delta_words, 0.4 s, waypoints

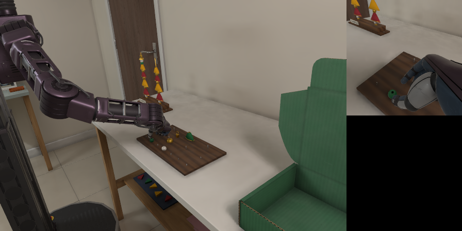R -112 411 837, -44 82 37, 65 0 76, 15, tips 12 20 105, 12 58 105, 6 37 62, -8 34 55, -18 32 50. Base. Camera 458, -3 38 93, 100 9 0

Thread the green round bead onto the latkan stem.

R left 11 down 26 away 10 tipaway 0 open 1t500500500i500500500m500500500r500500500l500500500 B500500500
